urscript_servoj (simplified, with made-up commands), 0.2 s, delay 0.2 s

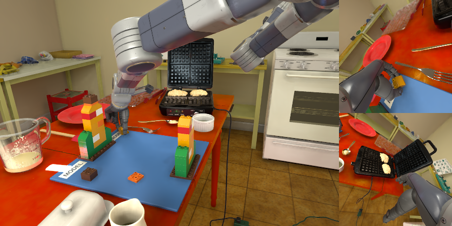R joints 15 53 61 97 -11 -113 -75, 398 -503 239, 0 0 -100, 100 -1 0, 96, tips 15 -12 123, 21 106 124, 4 106 125, -13 107 122, -28 104 102. L joints 1 66 -103 27 80 -26 15, 682 26 25, 0 0 -100, -93 37 0, 29, tips 15 -23 125, 24 -68 125, 6 -68 125, -10 -40 66, -21 -39 60. Torso joints 627. Base. Camera -2 584 414, 58 -73 -35, -79 -62 -2
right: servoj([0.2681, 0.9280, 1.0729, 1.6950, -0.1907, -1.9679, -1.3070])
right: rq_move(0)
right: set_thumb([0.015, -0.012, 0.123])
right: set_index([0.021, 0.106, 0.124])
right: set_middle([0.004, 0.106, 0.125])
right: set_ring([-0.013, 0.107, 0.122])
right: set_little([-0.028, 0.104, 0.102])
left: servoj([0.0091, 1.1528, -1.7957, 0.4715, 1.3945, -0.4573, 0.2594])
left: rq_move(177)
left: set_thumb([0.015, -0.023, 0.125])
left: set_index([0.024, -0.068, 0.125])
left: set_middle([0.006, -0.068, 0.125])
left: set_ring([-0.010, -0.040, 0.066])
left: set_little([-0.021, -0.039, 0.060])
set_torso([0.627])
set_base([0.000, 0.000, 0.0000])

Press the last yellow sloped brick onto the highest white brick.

left: servoj([0.0438, 1.1848, -1.8160, 0.5440, 1.3531, -0.4811, 0.3254])
left: rq_move(228)
left: set_thumb([0.020, -0.067, 0.105])
left: set_index([0.021, -0.046, 0.118])
left: set_middle([0.005, -0.046, 0.115])
left: set_ring([-0.010, -0.040, 0.061])
left: set_little([-0.020, -0.039, 0.055])
set_base([0.000, 0.000, 0.0001])
